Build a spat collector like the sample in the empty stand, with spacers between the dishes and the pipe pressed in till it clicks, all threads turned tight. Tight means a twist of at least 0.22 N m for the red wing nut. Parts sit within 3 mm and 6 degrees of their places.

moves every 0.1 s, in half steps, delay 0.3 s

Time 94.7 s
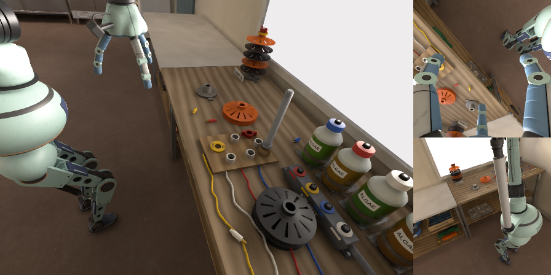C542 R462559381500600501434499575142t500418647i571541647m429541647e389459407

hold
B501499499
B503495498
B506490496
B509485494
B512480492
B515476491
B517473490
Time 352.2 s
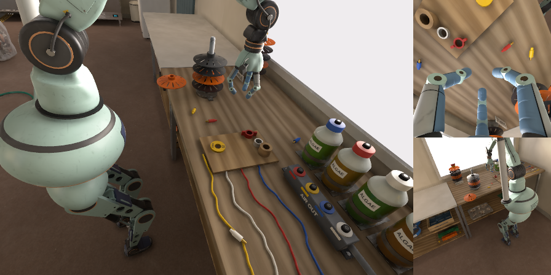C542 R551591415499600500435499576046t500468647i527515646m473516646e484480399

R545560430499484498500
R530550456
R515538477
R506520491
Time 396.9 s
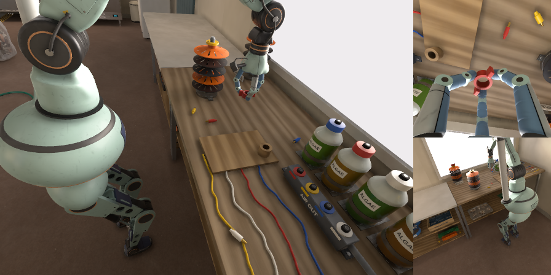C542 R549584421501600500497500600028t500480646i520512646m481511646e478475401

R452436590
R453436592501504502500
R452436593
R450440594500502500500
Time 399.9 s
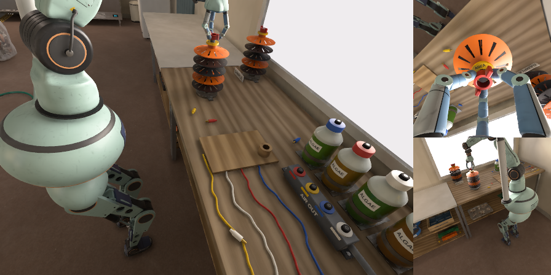C542 R518560480500600500585500552028t500480646i521510646m482513646e461471420

R502504499500592500500
R502504499500592500500
R503504498500586500500
R503504498500554500500
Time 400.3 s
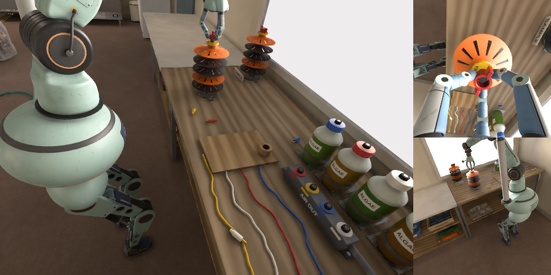C542 R518560480500600500599500486028t500479646i520511646m481512646e462472420

R503504498500522500500
hold
hold
R503500498
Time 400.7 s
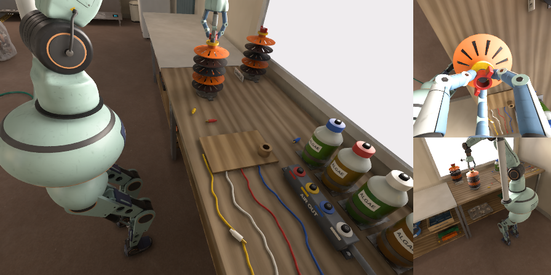C542 R518560480500600500585500447028t500479646i520511646m481512646e462472420

R503494498
hold
hold
R500500500500500500500
hold
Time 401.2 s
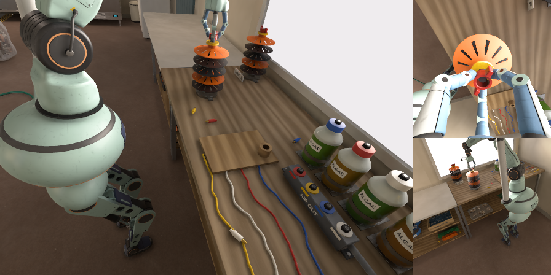C542 R518560480499600500585500447028t500479647i520511646m481511646e462472420

hold
hold
R500500500
hold
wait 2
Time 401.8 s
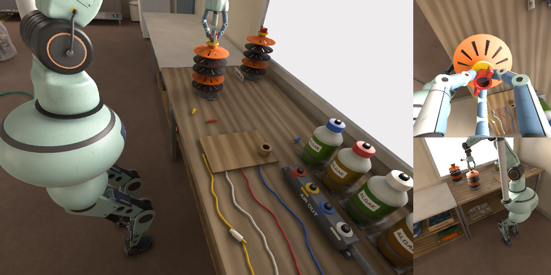C542 R518560481499600500585501447028t500479646i520511646m481511646e462472420

Rt500516493i480492491m517487491
Rt500508497i490496496m509494496
Rt500499500i500499500m500501500
Rt500497500i502500500m499502500
Rt500496500i504501500m497502500
Rt500487500i511506500m490506500
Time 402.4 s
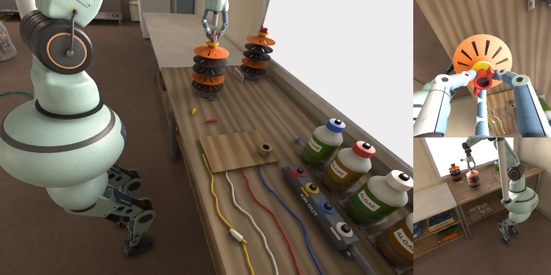C542 R518559481499600500585501447031t500478647i521512646m479512646e462472420

Rt500479500i520511500m483510500
Rt500484499i514508500m486508500
Rt500492499i507504500m492504500
Rt500498500
hold
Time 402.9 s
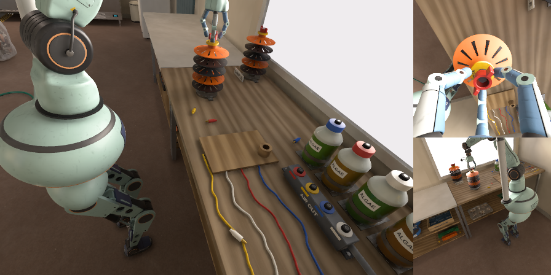C542 R518560481499600500585500447061t500461647i534520646m468519647e462472420

R500494507
R501484519
R486486525502490499500
R459494523500474500500
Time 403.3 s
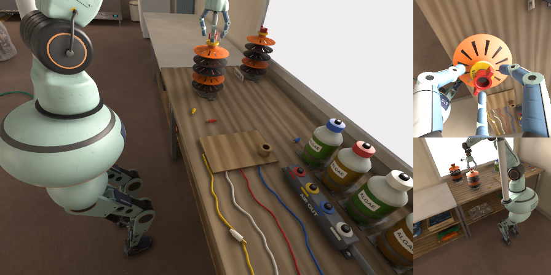C542 R518559481499600500585500447070t500457647i538522646m463521646e462472421

R449498525499464498500
R456500538500462500500
R473502545500462500500
R493502545500462500500m501497500
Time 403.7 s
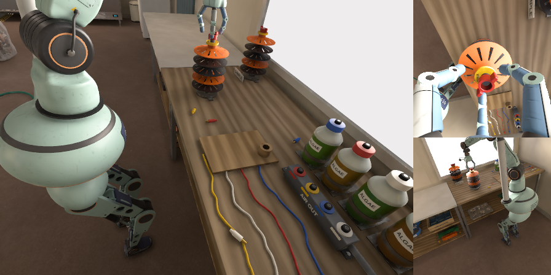C542 R513557486500600500591500458071t500457647i537522646m463523647e459471422

R512502536500464500500
R526502525500464500500m503498500
R535502507500462500500m505499500
R538502487501462502500
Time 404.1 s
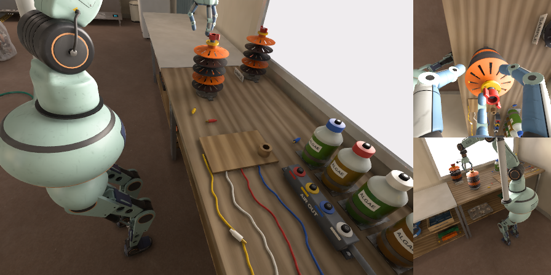C542 R508557495500600500599500486072t500457647i537522646m460521647e460475428

R532502469501462502500m503503500
R523502453500462500500m500505500
R506502444500462500500
R489500438500462500500m497503500
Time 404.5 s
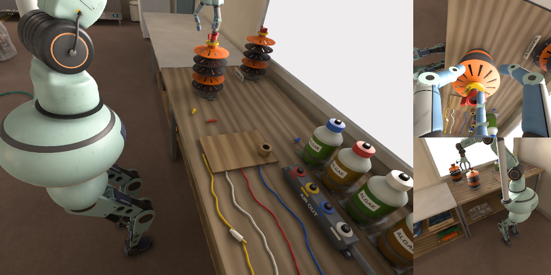C542 R515557495500600500599500514068t500457647i537522646m465517646e463477428

R471500444500462500500m496502500
R457500455499464498500m495501500
R449500471499464498500
R444500489498464501500m496498500
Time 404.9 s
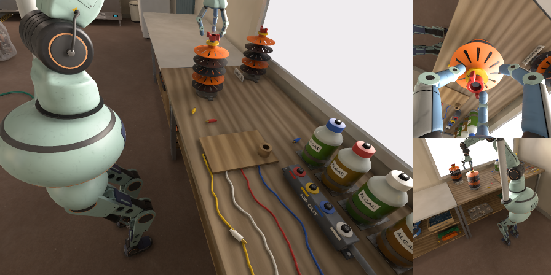C542 R515558483500600500590500543069t500457647i537522646m467523646e459470419

R450500507498462501500m498496500
R461500521498462501500m500495500
R478500531498464501500m503496500
R497502537500464500500m505497500
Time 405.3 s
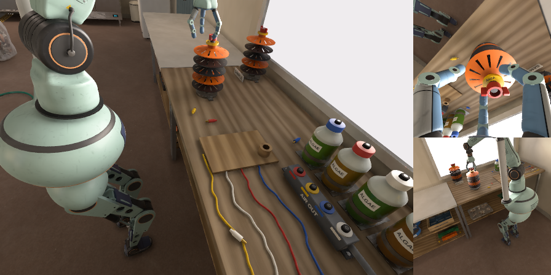C542 R504558478500600500575500566073t500457647i537522646m460525646e453465415

R517502533501462502500m506499500
R534502522501462502500
R546504506500462500500m503502501
R553502488500462500500m501504501
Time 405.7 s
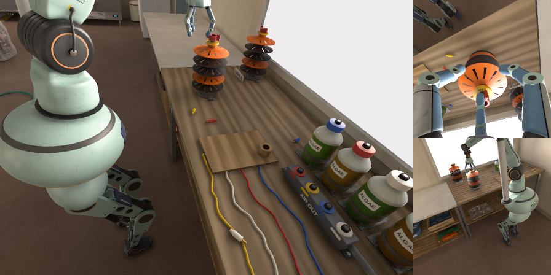C542 R501558484500600500553500585071t500457647i537522646m460518646e454467419

R550502470500464500500m499505501
R541502455500462500500m497504500
R526500444500462500500m496502500
R511500437499464498500m495501500
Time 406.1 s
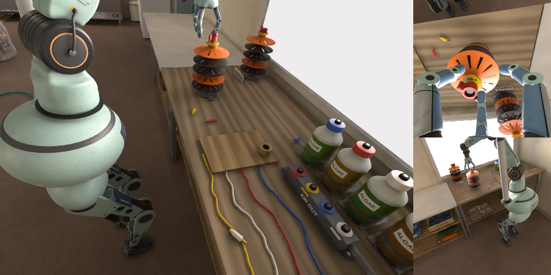C542 R511558484500600500526500597067t500457647i537522646m467520647e459470420

R494500442499464498500
R479500451500462500500m497498500
R467500465498462501500m499496500
R461500484498464501500m501495500
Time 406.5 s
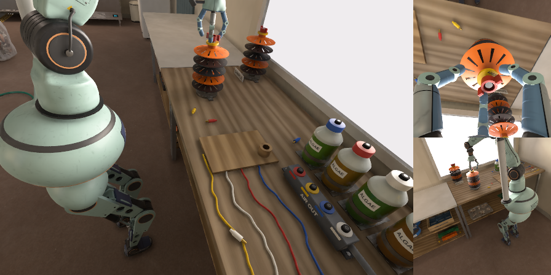C542 R515559472500600500498500600071t500457647i537522646m463525647e457466413

R462500503498464501500m503495500
R470500520500462500500
R486502535500462500500m505499499
R504502542500464500500m504501499
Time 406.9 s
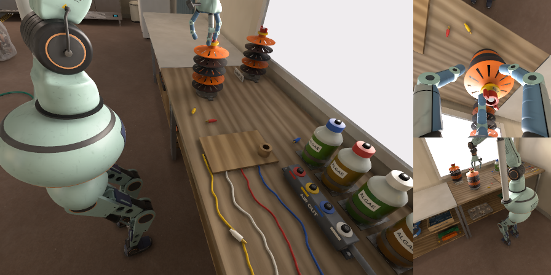C542 R508559466500600500469500595073t500457647i537522646m458522647e452463409

R524504542500462500500
R542504536500462500500m500504501
R554502522500462500500m499505501
R562502506499462498500m498504501
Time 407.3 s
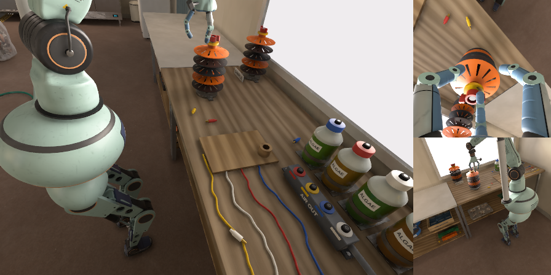C542 R507559473500600500444500583068t500457647i537522646m465517646e454465414

R560502488499464498500m497503501
R556502471500464500500m496501501
R540502473500474500500m496499500
hold
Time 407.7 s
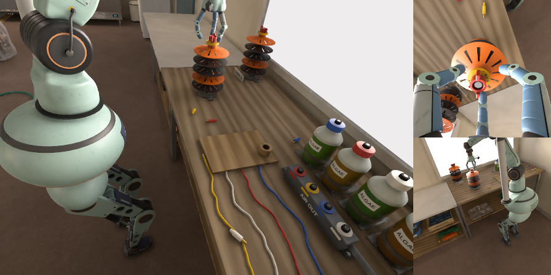C542 R518559477500600500422500562069t500457647i537522646m466523646e462471418

R500500497499498498500m499496500
Rm500496500
R500498500500500500500m501496500
R505500486500490500500m502496499
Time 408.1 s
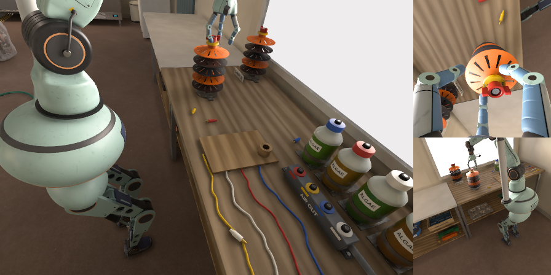C542 R525559472500600500413500550072t500457647i537522646m461525647e464472417

R509500466500476500500
R504500455500466500500
R490500460500462500500m503497500
R477500475500462500500m504498500
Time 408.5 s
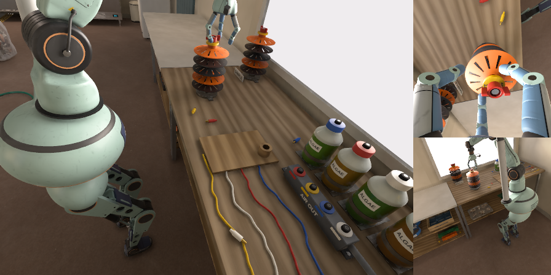C542 R525559470500600500410500544072t500457647i537522646m460522647e464471415

R467500492500462500500m505499500
R466500511500462500500
R469502528498462501500m503502500
R480502544498462501500m501504500
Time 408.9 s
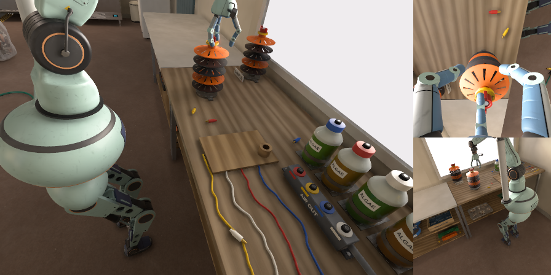C542 R523559463500600500402500517070t500457647i537522646m461518646e460467411

R496502558500464500500m500505500
R514502559500464500500m498505500
R530502555500462500500m496504501
R519504539500472500500m495502501
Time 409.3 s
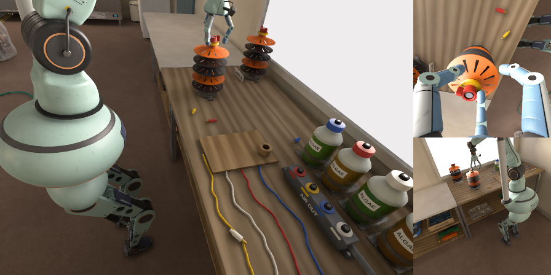C542 R517559470500600500401500488067t500457647i537522646m467519646e460468415

R486506518t500501500i499500500m497498501
R475506503t500505500i496498500m502495500
R484506499
R497506500t500501500i499499500m501498500
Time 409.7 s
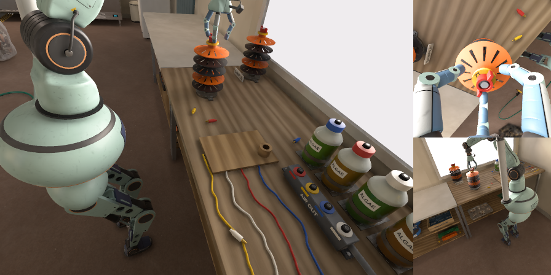C542 R521560480499600499406499466070t500457647i537522646m464524647e463473421

Rt500506499i493496499m507495499
R502502499t500502500i499499500m502499500
Rt500508498i491495498m509495497
Rt500501500i500500501m501500500
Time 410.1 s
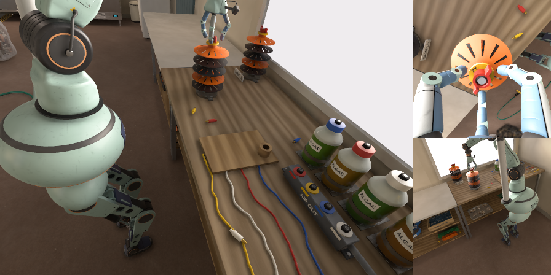C542 R518561481500600500406500466063t500460647i535520646m466519647e462472421

Rt500511501i491495501m509495501
R498500501t500510501i491495501m508495501
Rt500511500i490494500m509494500
Rt500503499i497498499m503498499
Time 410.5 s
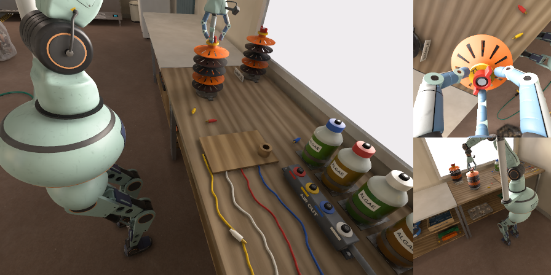C542 R518562480500600500406500466050t500466646i529517646m472516646e462472421

Rt500507497i491495496m509495496
Rt500513494i485491492m516491492
Rt500516493i481489490m520489490
hold
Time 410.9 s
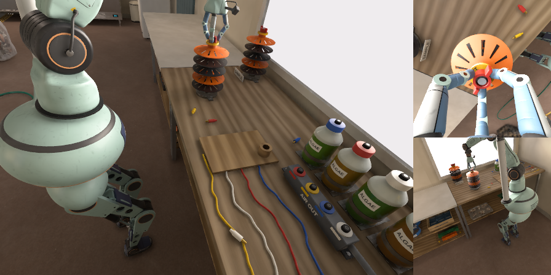C542 R518562481500600500406500466028t500478646i519512646m481511646e462472421

hold
Ri483489491
R500498500502524499500
R500498500502560499500
R502500499500584500500m517488491
R502500499500590500500
R500498500500592500500
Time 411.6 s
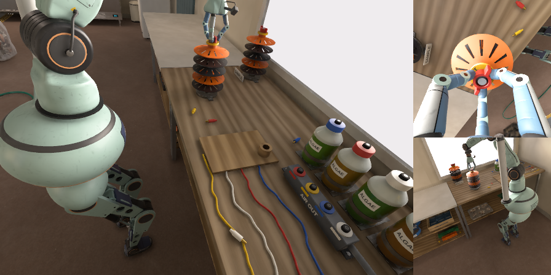C542 R518562481500600500401500487028t500478646i520510646m482512645e462472420

R499500498500592500500i481492491
R502500499500592500500m516487491
R500500500501592502500
R499500498501590502500
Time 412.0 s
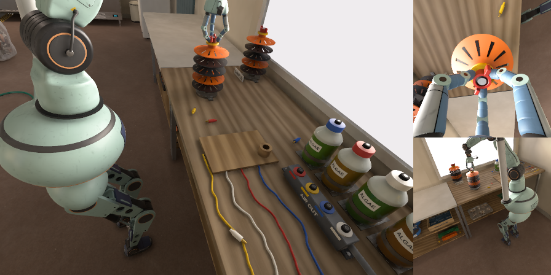C542 R518562481500600500416500554028t500478646i520510646m482512646e462472421

R499500498500590500500
R500500500500582500500i482491491m516486490
R500500500500566500500
R500500500500558500500
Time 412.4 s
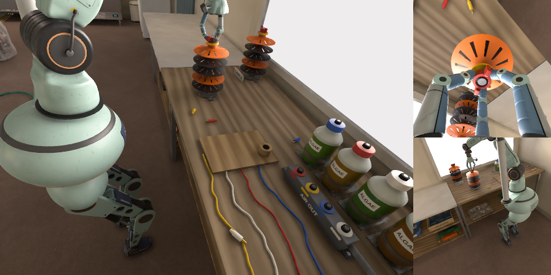C542 R518562481500600500470500595028t500478646i519511646m482511646e462472421

R500500500500556500500
R500500500500554500500
R499500498500554500500
R499500498500556500500
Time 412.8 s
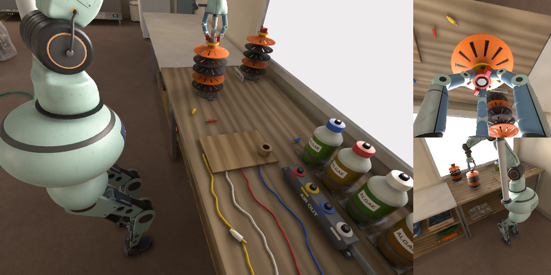C542 R518562481500600500517500599028t500478646i519511645m482511646e462472421

R500500500500554500500
R500500500502554499500
R500500500503554500500
R499498498501556502500i481494491m515484490
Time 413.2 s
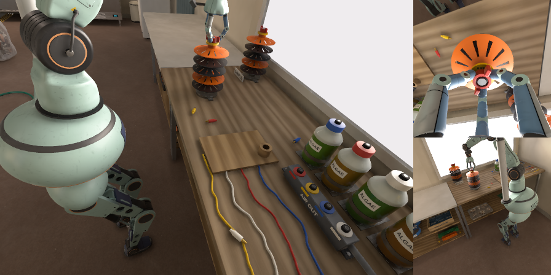C542 R518562481500600499555500583028t500478646i520510645m482512646e462472421

R498500501500556500500
R498500501500546500500i479496491m512482490
R497498500500530500500i479497491m511480490
R498498501500522500500
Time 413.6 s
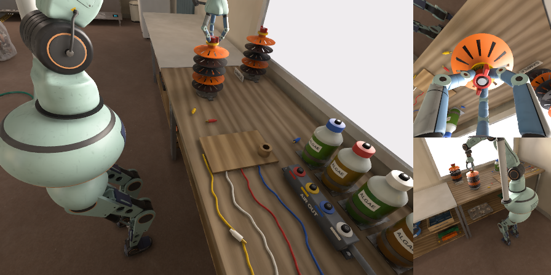C542 R518562480500600500584500554028t500478646i521508645m484514645e462472421

R500500500500498500500i478499491m510477490
hold
Ri478500491m509477489
hold
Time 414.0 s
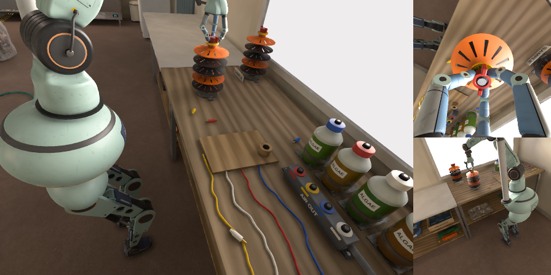C542 R518562480500600500590500544027t500478646i521507645m485514645e462472421

Ri479500491m510476489
Rt500512495i483498493m510481491
R500498500t500505498i493500498m504494498
R500496500t500499500i501500500m499500500
Rt500497500i502502500m497501500
R500494500t500495500i504503500m496502500
R499480498t500488500i510508500m487504500
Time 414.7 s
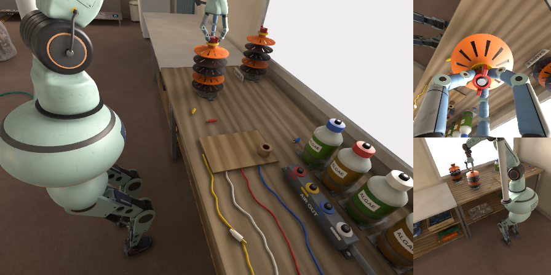C542 R518562481500600500589500546029t500477646i521508646m483515646e462472421

R498464497i509508501m485504501
R485446493i506506501m485503501
R468434487t500498500m489500500
R441448474m498499500
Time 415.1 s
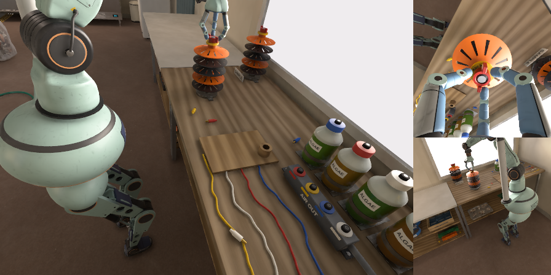C542 R518558480500600500589500545050t500466646i529515646m474520646e461471420

R418468463i500501500m503498500
R411480461
R418486463
R436492470
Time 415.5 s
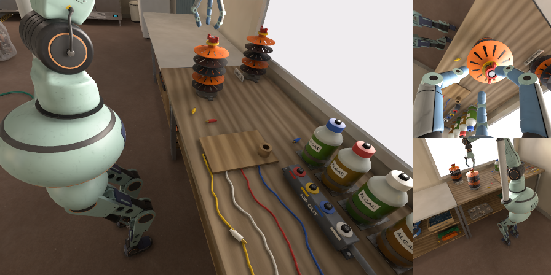C542 R506547475500600500589500545058t500464646i531517647m466519646e451463411

R457496482
R480498493
hold
R500500500
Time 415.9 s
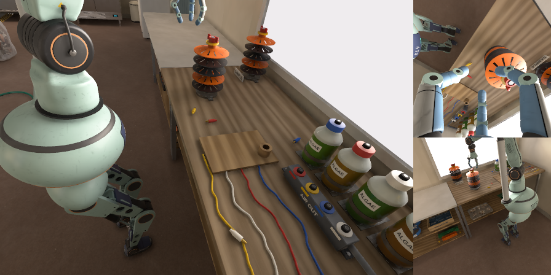C542 R491545469501600500589499545056t500464646i531518647m468518646e442458402

hold
hold
hold
hold
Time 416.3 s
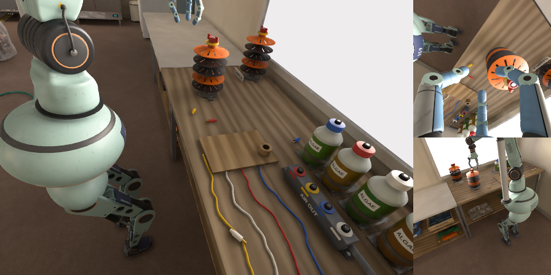C542 R490545468500600500589500545056t500464646i531518647m468518646e442458402

hold
hold
hold
hold
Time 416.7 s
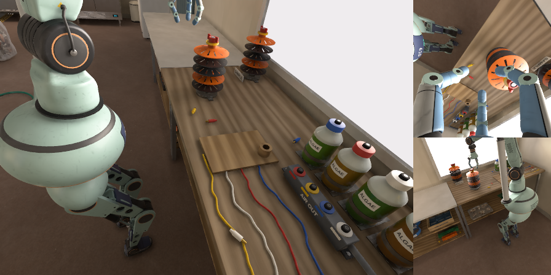C542 R490545468500600500589500545056t500464646i531518647m468518646e442458402

hold
hold
hold
hold
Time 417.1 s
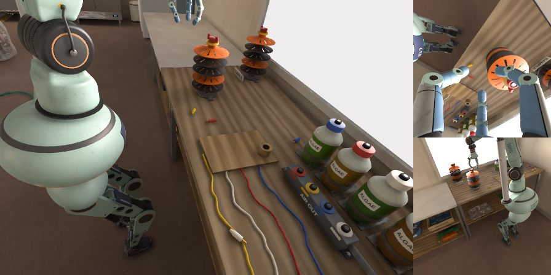C542 R490545468500600500589500545056t500464646i531518647m468518646e442458402

done
